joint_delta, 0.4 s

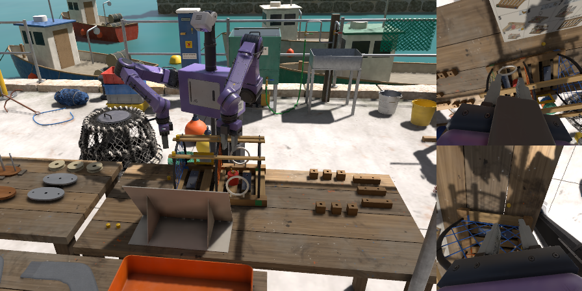R joints 117 31 60 120 82 78 104, 395 -77 215, -1 -1 -100, -73 -68 1, 40. L joints 161 10 -9 101 11 -68 11, 489 351 346, 0 0 -100, 0 -100 0, 34. Torso joints 831. Base. Camera 1629 978 1033, -76 -46 -46, -50 86 -2

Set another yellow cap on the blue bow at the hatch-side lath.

R367446426446395376497500 B500500500
